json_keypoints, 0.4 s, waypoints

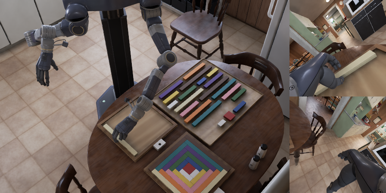R 332 -401 264, 0 0 -100, 88 -48 0, 96, tips 15 -12 123, 21 106 124, 4 106 125, -13 107 122, -28 104 102. L 653 -108 33, 18 -30 -94, -47 81 -35, 29, tips 15 -25 124, 24 -69 125, 6 -69 125, -10 -41 63, -21 -39 58. Base. Camera 1575 -97 1434, -64 10 -76, 21 98 -5
{"right": {"points": [332.0, -401.2, 383.5, 280.8, -373.4, 263.6, 382.8, -428.7, 263.4], "thumb": [14.9, -12.0, 123.1], "index": [21.1, 105.6, 124.2], "middle": [3.9, 106.3, 125.3], "ring": [-12.5, 106.7, 121.6], "little": [-28.1, 104.4, 102.2]}, "left": {"points": [632.1, -72.5, 145.4, 641.6, -88.3, 24.3, 664.7, -128.2, 41.2], "thumb": [15.5, -24.5, 124.2], "index": [23.6, -68.6, 125.1], "middle": [6.1, -68.7, 125.3], "ring": [-9.8, -41.2, 63.2], "little": [-21.1, -39.2, 58.4]}, "base": [0.0, 0.0, 0.000]}

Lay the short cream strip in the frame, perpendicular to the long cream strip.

{"right": {"points": [332.2, -401.0, 383.5, 280.9, -373.3, 263.7, 382.8, -428.8, 263.4]}, "left": {"points": [628.4, -64.2, 168.2, 637.3, -78.7, 46.6, 661.8, -121.0, 64.6], "thumb": [14.5, -23.5, 124.2], "index": [23.6, -70.6, 125.1], "middle": [6.1, -70.7, 125.3], "ring": [-9.8, -41.0, 65.9], "little": [-21.0, -39.2, 59.5]}, "base": [0.5, -0.4, -0.001]}
